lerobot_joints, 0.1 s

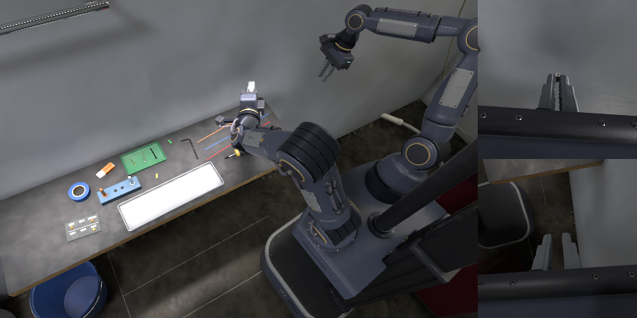R joints 2 21 18 91 -13 68 119, 472 -142 174, 4 25 -97, 98 -18 0, 14. L joints 0 17 -11 121 -68 -51 127, 531 135 220, 75 -65 -9, 18 7 98, 5. Torso joints 422. Base. Camera 2 626 966, 38 -34 -86, -58 -81 7
{"right_j1.pos": 2.4, "right_j2.pos": 20.9, "right_j3.pos": 17.6, "right_j4.pos": 91.2, "right_j5.pos": -13.1, "right_j6.pos": 68.1, "right_j7.pos": 118.6, "right_grip.pos": 13, "left_j1.pos": 0.4, "left_j2.pos": 17.0, "left_j3.pos": -10.6, "left_j4.pos": 121.2, "left_j5.pos": -68.3, "left_j6.pos": -51.2, "left_j7.pos": 126.5, "left_grip.pos": 5, "t1.pos": 421.5, "forward.pos": 0.0, "left.pos": 0.0, "turn_left.pos": 0.0}

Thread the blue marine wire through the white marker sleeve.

{"right_j1.pos": 2.4, "right_j2.pos": 20.9, "right_j3.pos": 17.6, "right_j4.pos": 91.2, "right_j5.pos": -13.1, "right_j6.pos": 68.1, "right_j7.pos": 118.6, "right_grip.pos": 13, "left_j1.pos": 1.5, "left_j2.pos": 18.2, "left_j3.pos": -10.7, "left_j4.pos": 119.1, "left_j5.pos": -72.9, "left_j6.pos": -55.4, "left_j7.pos": 124.4, "left_grip.pos": 6, "t1.pos": 421.6, "forward.pos": 0.0, "left.pos": 0.0, "turn_left.pos": 0.0}
